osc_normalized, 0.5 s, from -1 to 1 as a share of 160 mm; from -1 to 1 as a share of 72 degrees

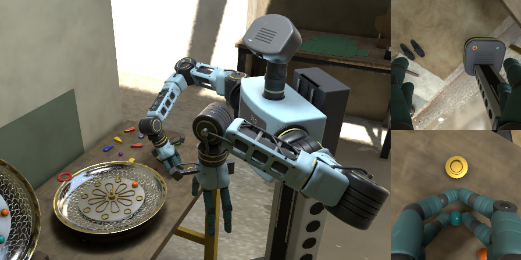R 296 -267 24, -43 8 -90, 18 98 0, 0, tips 19 -3 129, 19 9 129, -19 14 131, -19 -14 131. L 352 324 335, 0 0 -100, 0 -100 0, 112, tips 19 66 131, 19 -66 131, -19 -66 131, -19 66 131. Base. Camera 567 944 919, -24 -83 -50, -96 27 1

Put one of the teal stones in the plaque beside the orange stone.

[0.055, 0.063, 0.242, 0.000, 0.000, 0.000, 1.00, 0.000, -0.061, 0.028, 0.000, 0.087, 0.051, 0.000, 0.088, 0.048, 0.000, -0.088, 0.048, 0.000, 0.000, 0.000, 0.000, 0.000, 0.000, -1.00, 0.000, 0.000, 0.000, 0.000, 0.000, 0.000, 0.000, 0.000, 0.000, 0.000, 0.000, 0.000, 0.000, 0.000, 0.000]
